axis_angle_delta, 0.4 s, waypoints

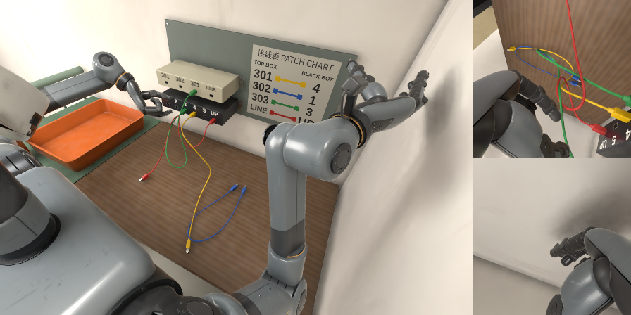R 563 -267 582, 89 37 26, 41 -91 -11, 96, tips 17 -13 122, 29 106 123, 6 107 125, -18 107 121. L 531 325 315, 74 -65 -17, 54 42 73, 15, tips 17 -25 124, 25 -68 125, 6 -44 75, -13 -40 66. Base. Camera 81 -277 733, 62 40 -68, 58 -81 5

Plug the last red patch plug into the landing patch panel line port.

right position: 0.1 0.1 0.0; rotation: 0.14 0.85 -0.51 0.1; thumb: 0.0 0.0 0.0
left position: -3.3 1.4 -4.6; rotation: 0.05 0.93 0.36 26.0; gripper: 1.4; thumb: 0.0 0.0 0.0; index: 0.0 -0.1 0.0; middle: 0.0 0.0 0.0; ring: 0.0 0.0 0.0
base: 0.0 0.0 0.0
